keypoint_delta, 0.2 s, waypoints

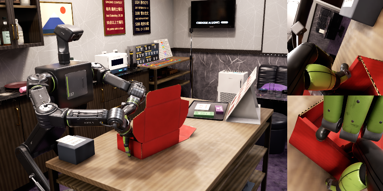R -65 574 1228, 0 100 0, 65 0 76, 26, tips 14 27 125, 21 69 125, 4 68 125, -13 67 122, -28 70 109. L -96 500 1259, 18 84 -52, 76 22 61, 0, tips 41 -51 113, 20 -44 61, 5 -40 64, -10 -38 59, -22 -38 55. Base. Camera 592, -1 25 97, 100 3 0

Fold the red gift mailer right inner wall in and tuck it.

R500506500500499502494500495t500500500i500500500m500500500r500500500l500500500 L503487503502499499502499499t501507501i500501502m500500500r500500500l500500500 B500500500
